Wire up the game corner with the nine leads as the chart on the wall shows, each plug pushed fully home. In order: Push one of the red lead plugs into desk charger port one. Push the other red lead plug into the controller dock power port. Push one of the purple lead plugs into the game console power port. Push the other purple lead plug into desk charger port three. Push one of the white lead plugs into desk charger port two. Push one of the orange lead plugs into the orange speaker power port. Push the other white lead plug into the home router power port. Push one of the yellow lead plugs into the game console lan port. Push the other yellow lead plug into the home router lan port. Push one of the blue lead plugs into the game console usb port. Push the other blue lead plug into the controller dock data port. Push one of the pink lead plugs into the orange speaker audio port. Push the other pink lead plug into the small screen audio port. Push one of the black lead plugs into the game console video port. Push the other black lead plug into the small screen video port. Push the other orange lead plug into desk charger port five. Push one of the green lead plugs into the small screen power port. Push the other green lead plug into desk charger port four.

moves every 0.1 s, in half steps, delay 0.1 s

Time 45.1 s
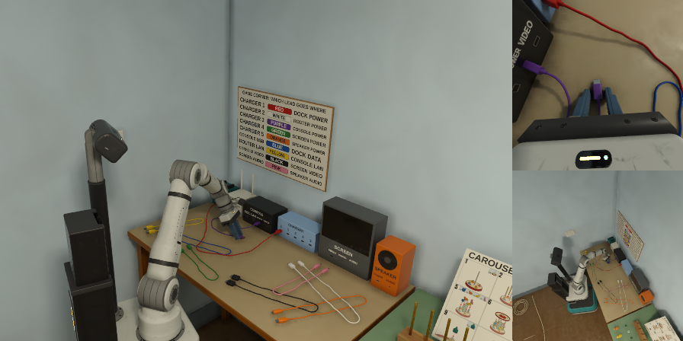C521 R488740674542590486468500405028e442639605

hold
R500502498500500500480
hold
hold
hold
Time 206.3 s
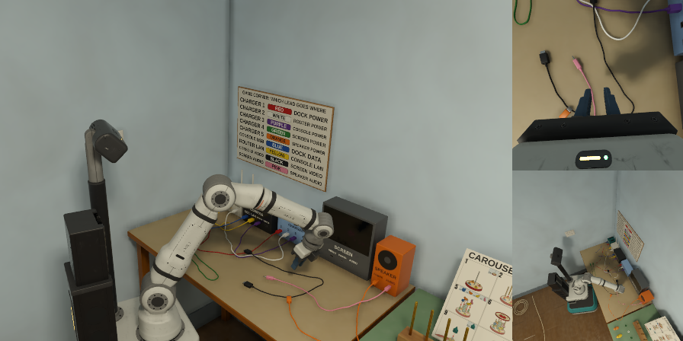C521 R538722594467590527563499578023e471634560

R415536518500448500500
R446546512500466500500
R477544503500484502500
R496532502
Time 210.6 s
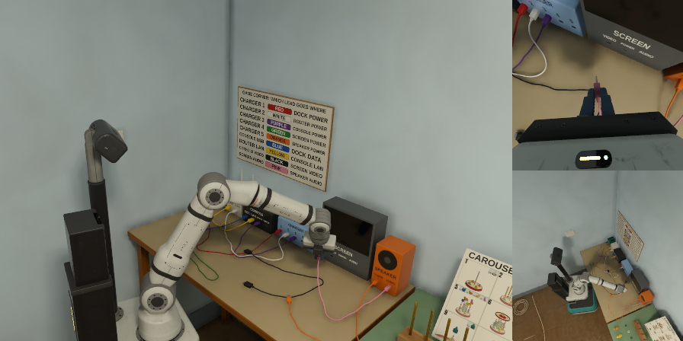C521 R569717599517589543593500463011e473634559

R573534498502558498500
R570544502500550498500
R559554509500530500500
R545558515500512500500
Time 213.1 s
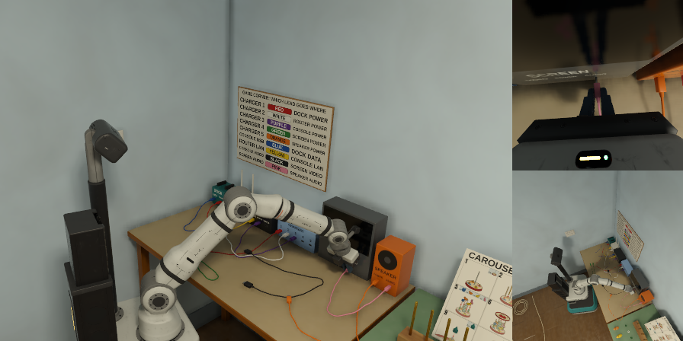C521 R596734607533589533570500429011e491648566

R509498511500500498500
R511498511
R511498511
R513498514
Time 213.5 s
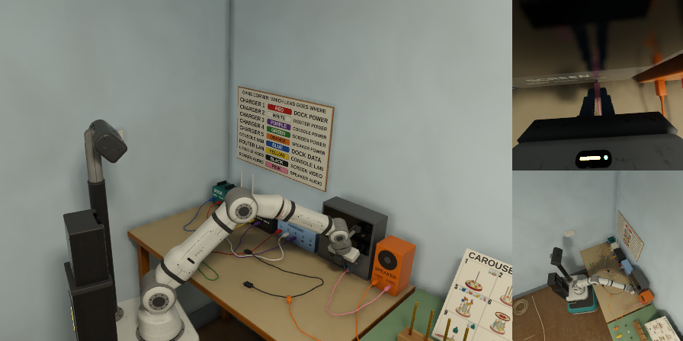C521 R597734608533589532570500429011e492649567

R514498516
R516498516
hold
R511498511
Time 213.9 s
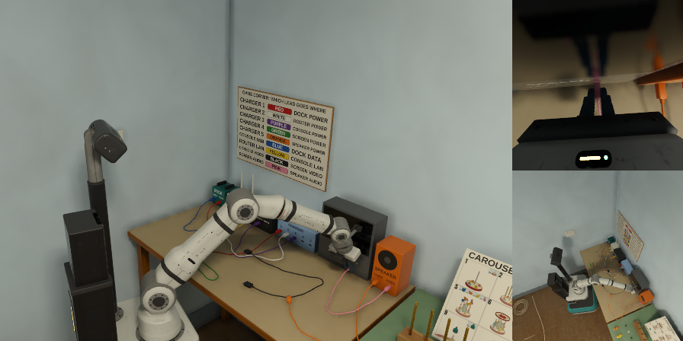C521 R598733609532589531570500429011e493651568

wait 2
R507498509
R504498504
R500498502
R498498498
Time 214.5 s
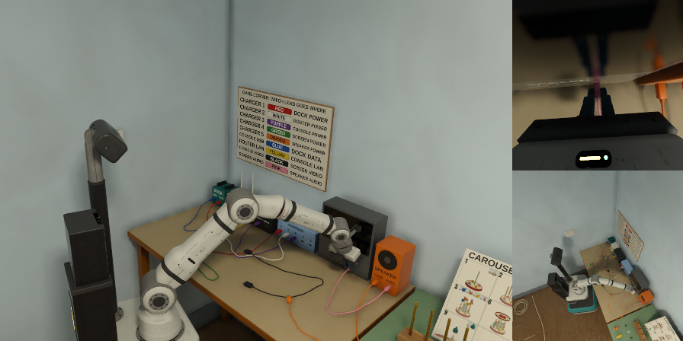C521 R598734609533589532570500429011e493650567

hold
hold
R498498498500500500510
R498498498500500500509
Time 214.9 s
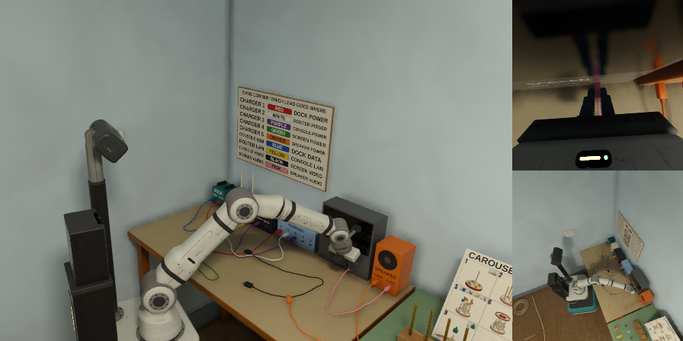C521 R598734609533588533570500429014e492650567

hold
hold
R496494498
R485472490
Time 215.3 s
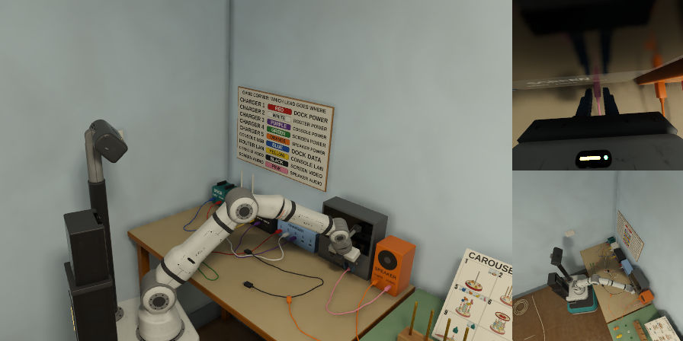C521 R597733608533588533570500429020e492649567

R470448484500496500512
R440446495500480500500
R412462516500464500500
R395482534500454500500
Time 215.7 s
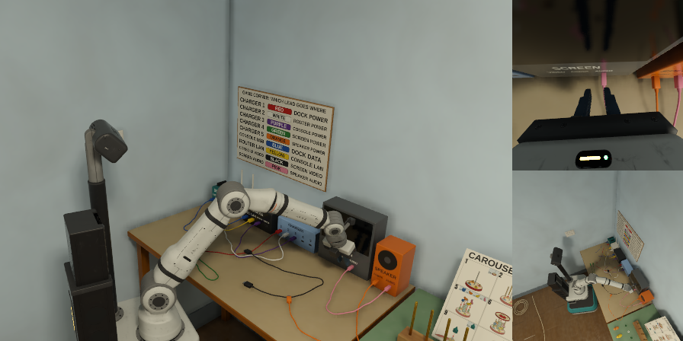C521 R586724608529588537579500439032e482641564

R388494544498448502500
R388500548498444502500
R386500547498444502500
R386500545498444502500
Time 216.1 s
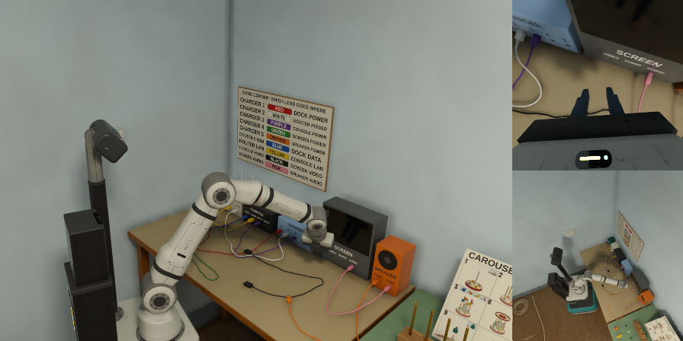C521 R562723617513589544596499473032e472635565

R386500547498444502500
R386500547500442502500
R386500545500442502500
R386500543498444500500
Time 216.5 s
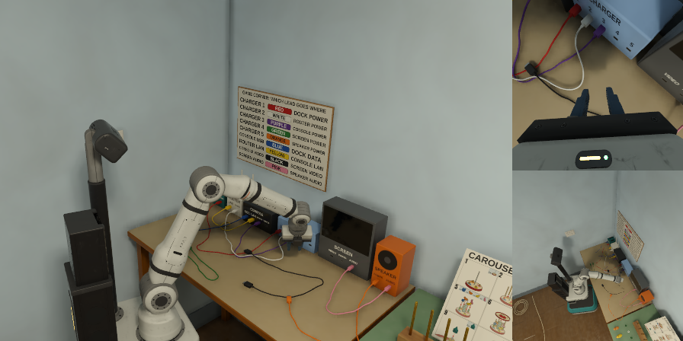C521 R538723626494589545599499514032e463631566

R386500543498444500500
R387500541498444502500
R389502540500444502500
R395516538500448500500
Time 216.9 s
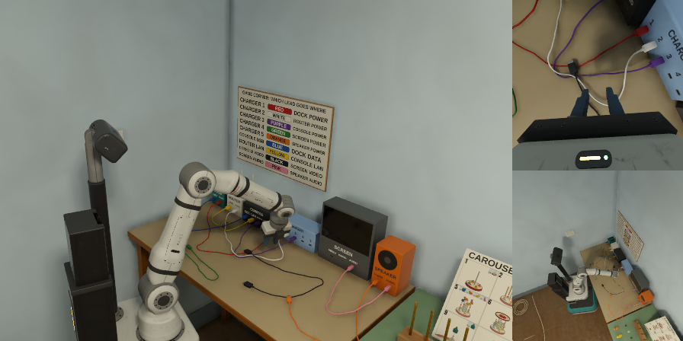C521 R514723635478590538586500552032e455629569

R408532534500454500500
R441546521498470500500
R475548509500486502500
R494532501
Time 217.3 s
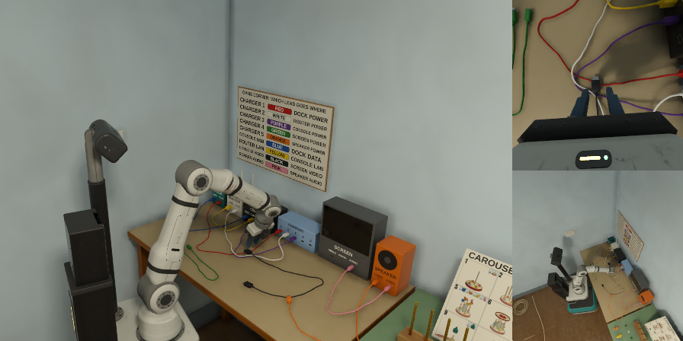C521 R501731640470590531571500570032e455629573

R500514500500500500500
hold
hold
R502500500
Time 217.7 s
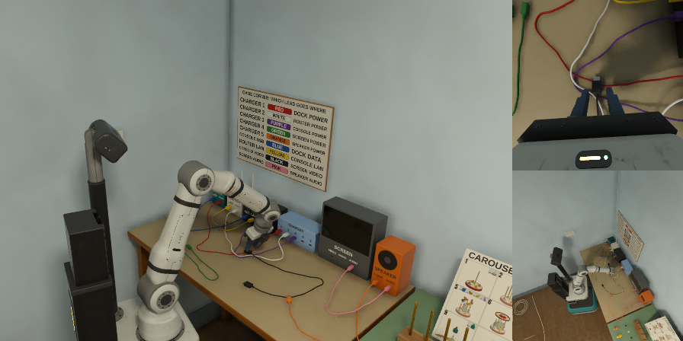C521 R501733640470590531571500570032e456630573

hold
R500502500500502500500
R496506504494510495500
R491514505489516489500
R489522505489512491500
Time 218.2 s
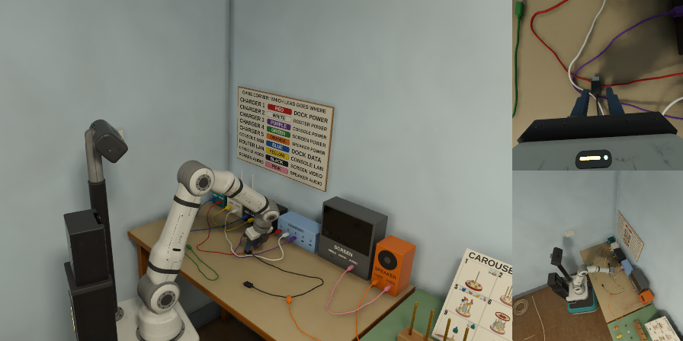C521 R500735640475592529576500565032e454629573

R493526505
R498522504
R498512502
hold
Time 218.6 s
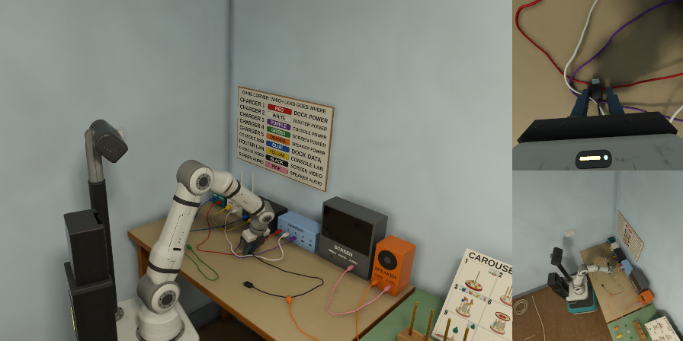C521 R499739641477593528577500564032e454630575

hold
R500500500500500500478
hold
hold
hold
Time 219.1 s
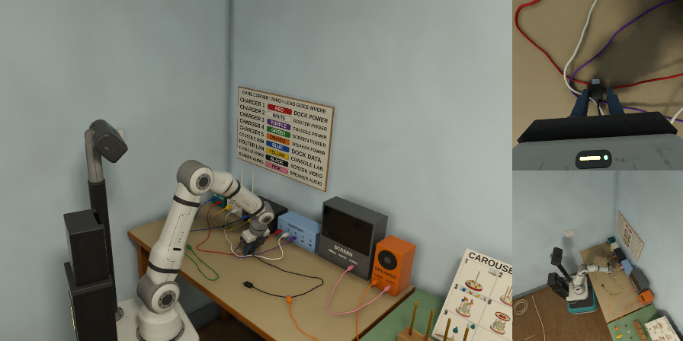C521 R499739641477593528577500564024e455630575

hold
hold
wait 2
R501472508502510500500
R504442519502520500500
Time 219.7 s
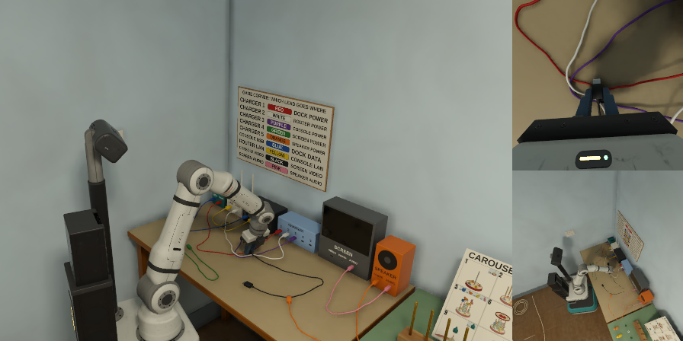C521 R499739641477593528577500563020e454629574

R505424531502536500500
R507430541502550502500
R509446547504560502500
R507466547504562502500
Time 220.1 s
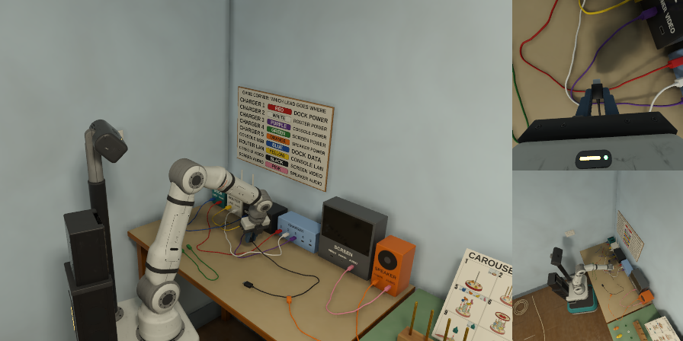C521 R500724648486593535593500538020e447627571

R507482547504562500500
R507494547504562500500
R507504545504562500500
R507510545504562500500
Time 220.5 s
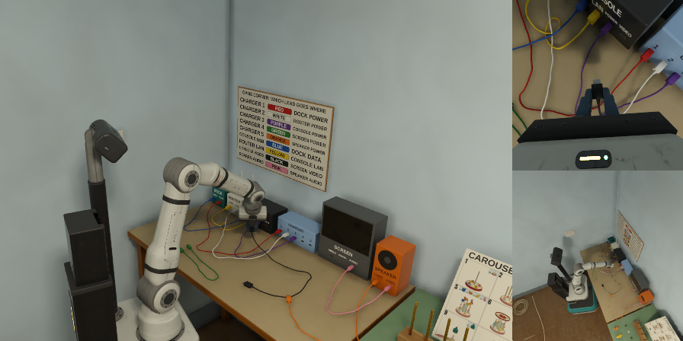C521 R502721659503592539600500493020e444626572

R509512545504562498500
R509514547504562498500
R510520550504562498500
R512528554504558498500
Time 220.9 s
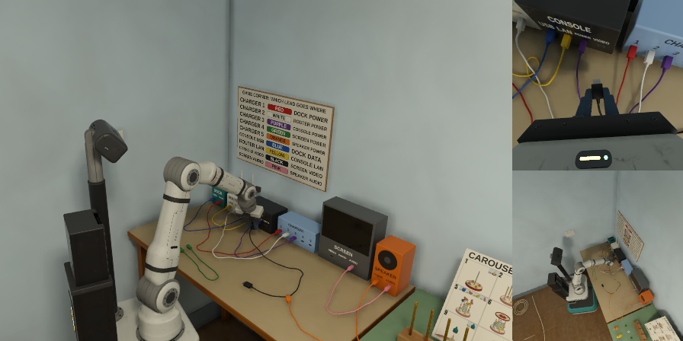C521 R504724668521591536587500450020e445628579

R518538552502542498500
R521544549502524500500
R524534539502512500500
R521520529
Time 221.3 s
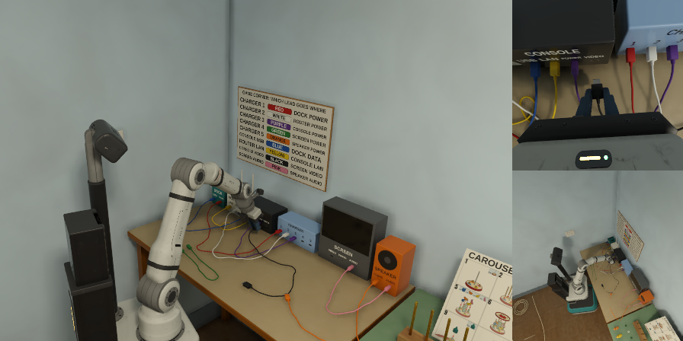C521 R507732679531590530570500429020e449634591

R514508516
R507502507
R502500502
hold
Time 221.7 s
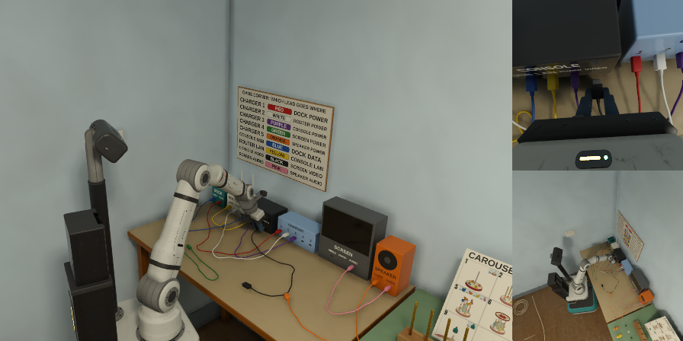C521 R510734682531590531570500428020e451635593

hold
hold
hold
hold
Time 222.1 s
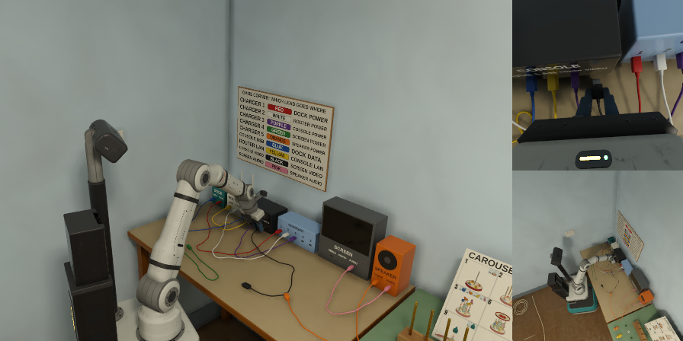C521 R510734682531590531570500428020e451635593

R502498500
R506496503
R509496505
R509496507
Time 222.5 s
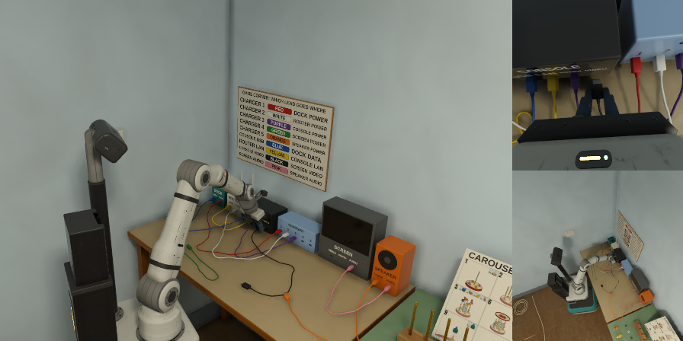C521 R511734683531590531570500428020e451636594

R509498507
R509500507
R509500509
R509498509
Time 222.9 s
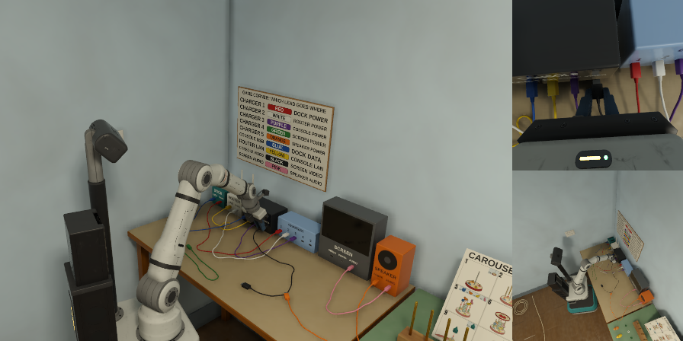C521 R513734684531590530570500428020e452637595

R507500507
R509500509
R513500512
R515500514
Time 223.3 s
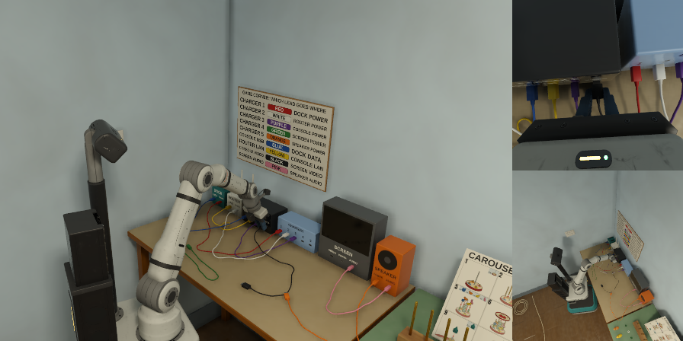C521 R514733685531590530570500428020e453638596

R516500516
R515500514
R515500514
hold
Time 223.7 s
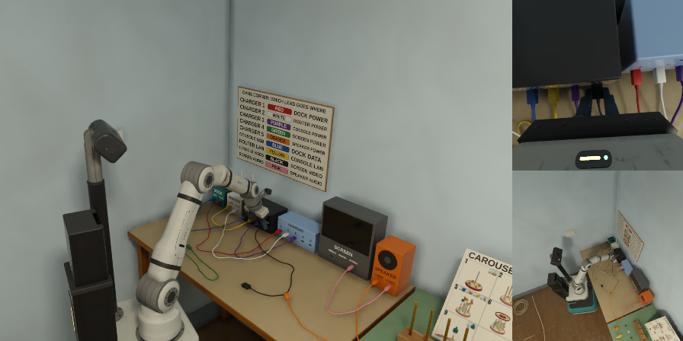C521 R515733686530591529570500428020e454638597

hold
R511500511
R507500507
R502500502
R500500498
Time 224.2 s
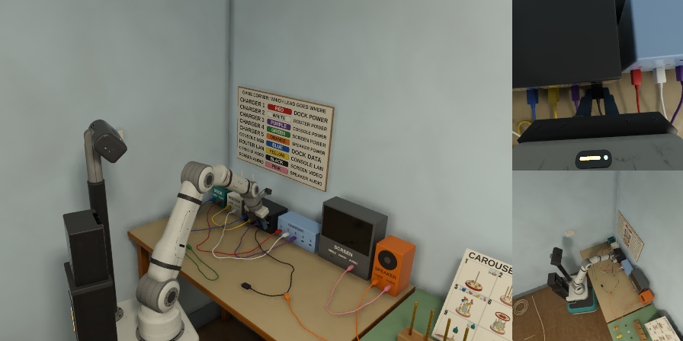C521 R515733686530591529570500428020e454638597

R498500498
hold
hold
hold
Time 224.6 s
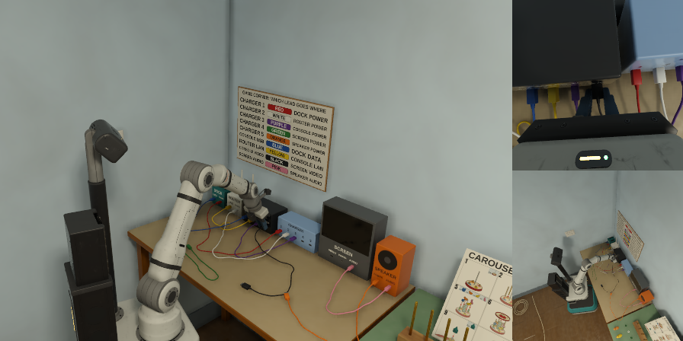C521 R514733686531590531570500428020e453638596

R498500498500500500510
R498500498500500500509
hold
hold
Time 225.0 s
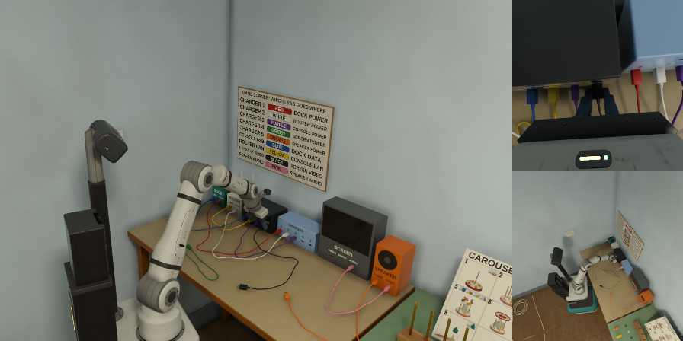C521 R514734686531590531570500428028e453637596

R498496500
R491476489
R481452476500496500503
R476446449500484500500
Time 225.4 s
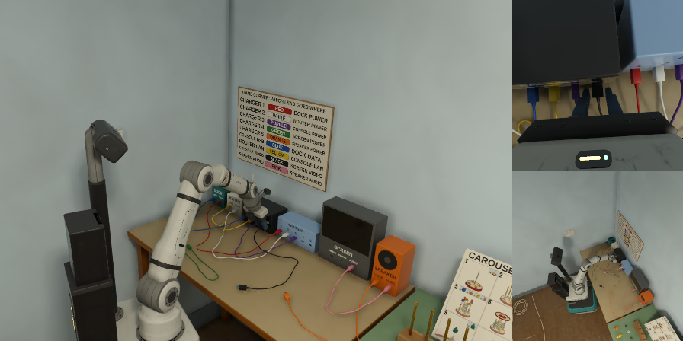C521 R513730684531590531570500428029e451635592

R476458427498472500500
R482476407498460500500
R485492400500450500500
R490500394500448500500
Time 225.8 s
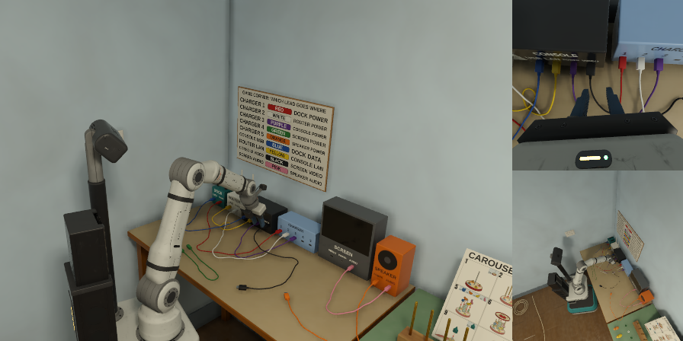C521 R509723668524590537585500447032e445628576

R490500392500446500500
R488500392498446500500
R488500394498446500500
R488500394498446500500
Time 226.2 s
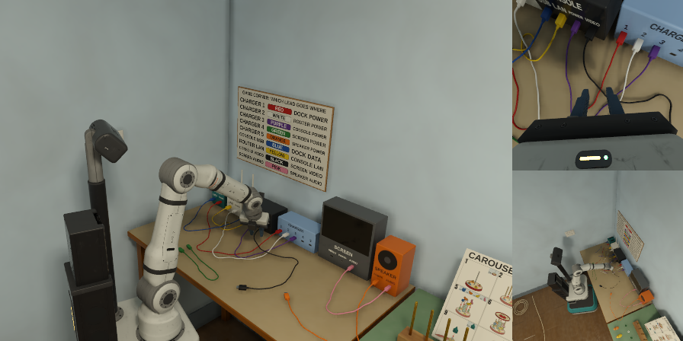C521 R507723645508590543598500483032e441624563

R488500392498446500500
R488500390498446500500
R486502390498446500500
R488502390498446500500
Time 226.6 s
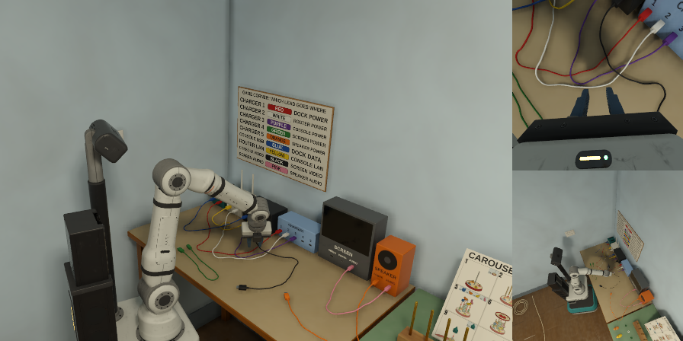C521 R504722622491590543598500521032e438623557

R489500388498444500500
R489500388498444500500
R489502388496446500500
R492518394496450500500
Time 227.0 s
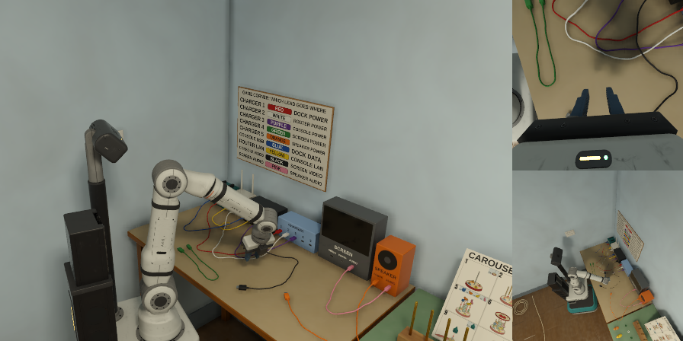C521 R502722599475590537582499557032e438623554

R493534407496456500500
R495546439498470502500
R497548471498486502500
R501534492
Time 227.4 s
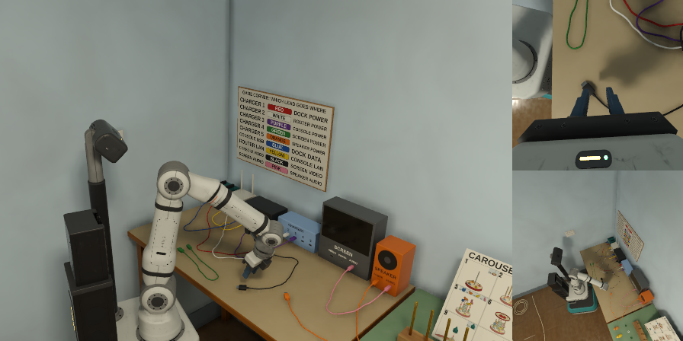C521 R500729583467590529565499576032e444624554

R502516496
R500504498
hold
hold
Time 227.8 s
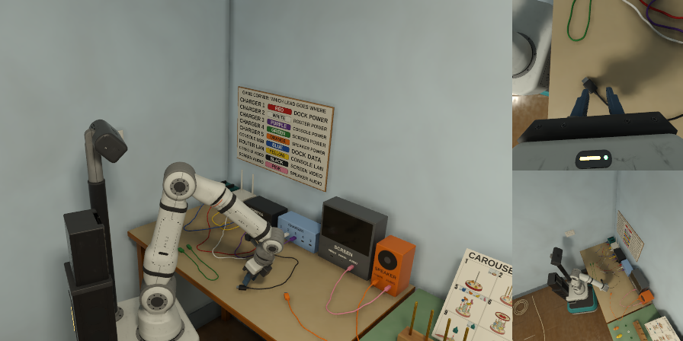C521 R501733582466590528564500577032e446624554

R498500500498482500500
R496500498498462500500
R494500497500448500500
R493500495500442500500
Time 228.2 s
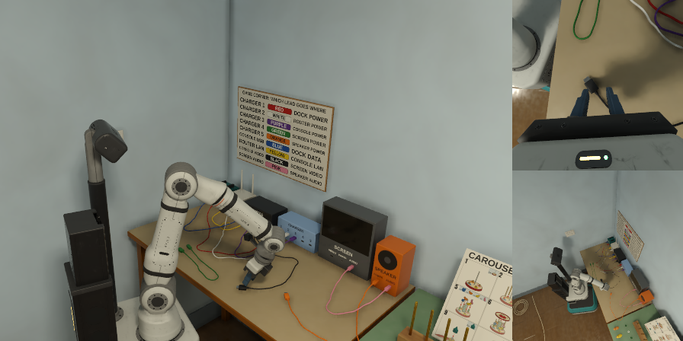C521 R500733582462590521549500587032e448625555

R494500495500442500500
R496500498500446500500
R496500498500456500500
R498500498500470500500
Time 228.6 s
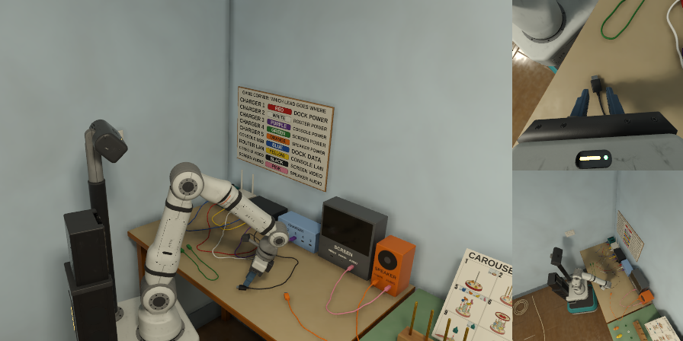C521 R499733581457590504511500599032e451626558

R498500498500484500500
hold
hold
hold
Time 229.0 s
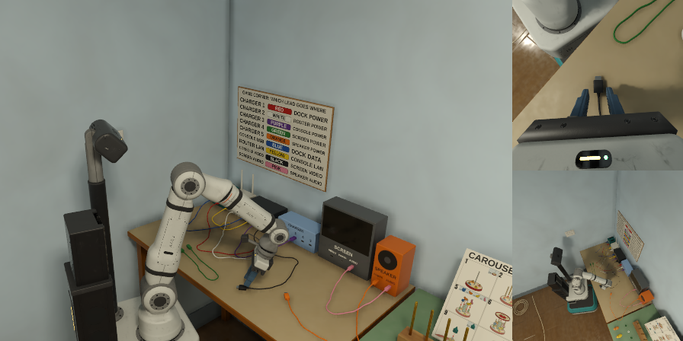C521 R499733581456590500500500600032e451626558

R492510501500504500500
R486522502500506500500
R486530502
R490530501500502500500
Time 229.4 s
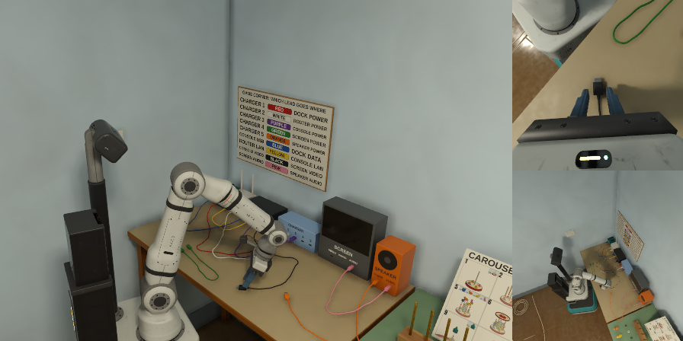C521 R497736581456590501503500600032e452626559

R496522500
R498512500
hold
R498502500500500500478
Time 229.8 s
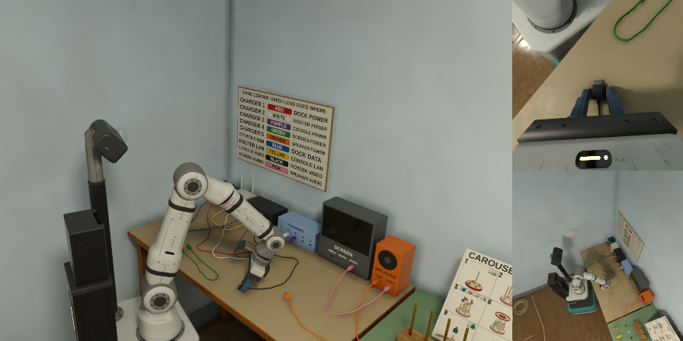C521 R496740581456590501503500600032e453626559

hold
hold
hold
hold
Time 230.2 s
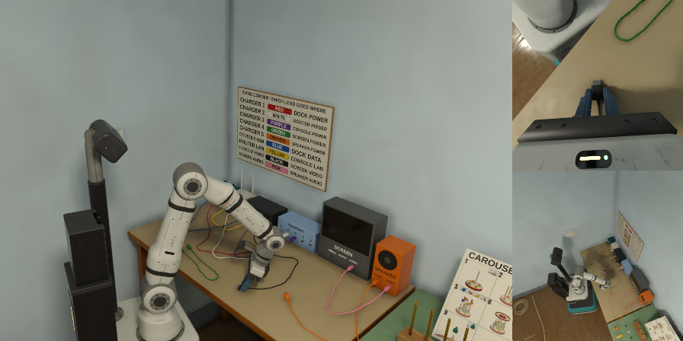C521 R496740581456590501503501600020e453626559

R500502502
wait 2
R507472507502510500500
R517440512502518500500
R522414515500524498500
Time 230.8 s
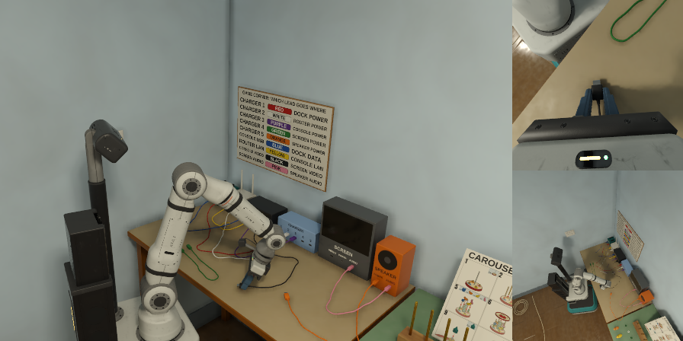C521 R497734582457590504510500600020e450626558

R526404517500530500500
R534402522500538502500
R545410525500546502500
R555432530500554500500
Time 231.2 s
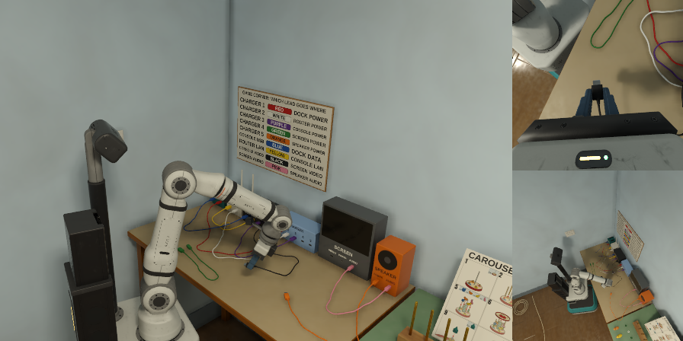C521 R504714587460590515536500593020e445624556

R562456535502562500500
R566478536502564500500
R568494536500564500500
R569502534500564500500
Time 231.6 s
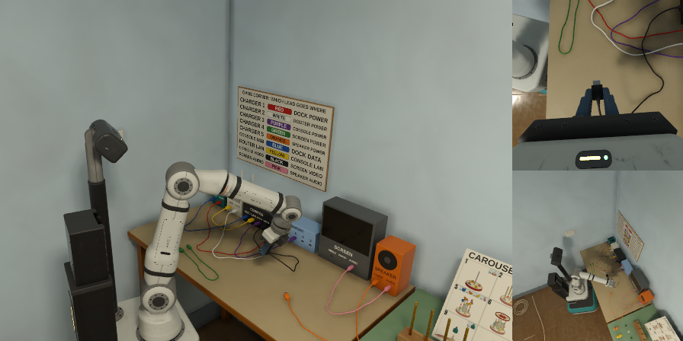C521 R518708594470590532573500568020e449625556

R569508534502564500500
R571512532502564500500
R569512532500564500500
R569512532500564498500
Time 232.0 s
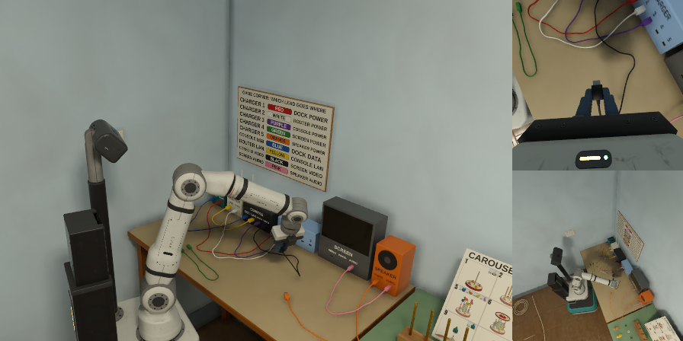C521 R533710602487590542596501527020e454626557

R569512530500564498500
R569512530500564498500
R571514530500564500500
R569512528500564500500
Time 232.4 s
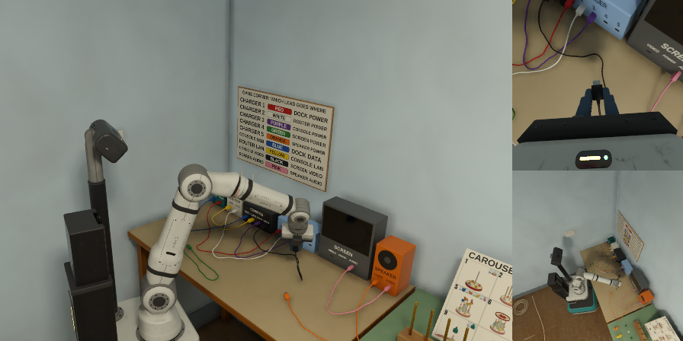C521 R547713608508590543598501481020e458628559

R571516528500562498500
R573522529500562498500
R573532531500560498500
R565544530500546500500
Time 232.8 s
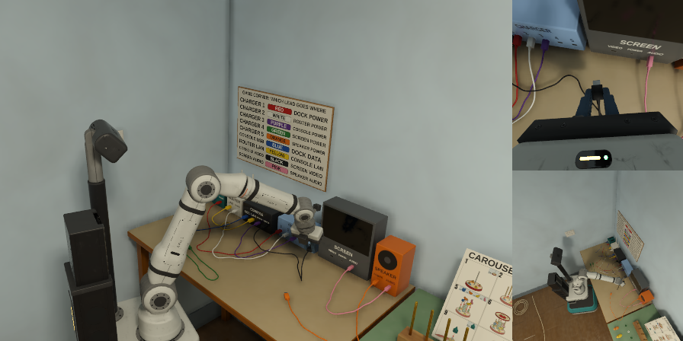C521 R563718614526590535580501440020e465631564

R555552528500532500500
R543560525498516498500
R534562522498506498500
R528546521
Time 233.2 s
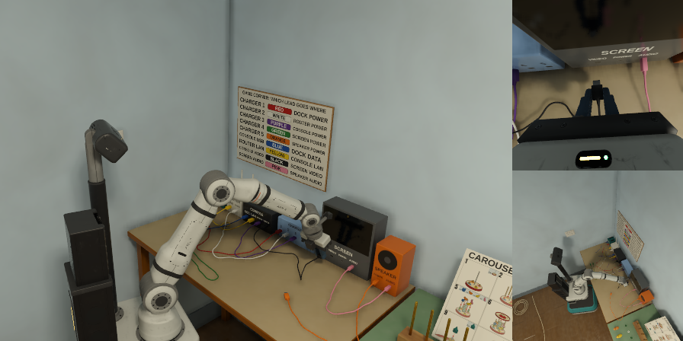C521 R572730620531590530570500428020e475637570

R524528521
R514512516
R507504507
hold
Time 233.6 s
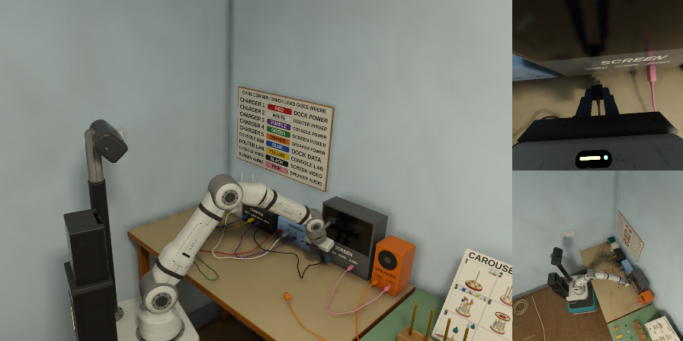C521 R576734623531590530570500428020e479641572

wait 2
R502498500
R508496503
R510496503
R507498505
